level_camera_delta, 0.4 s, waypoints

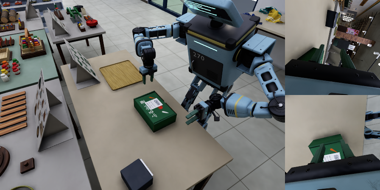R 34 721 926, -1 100 0, 87 1 49, 48. L 252 743 602, -84 21 -49, -18 -98 -11, 50. Base. Camera 888, 0 68 74, 100 1 0

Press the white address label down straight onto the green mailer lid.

R463485573501500500512 L500500500
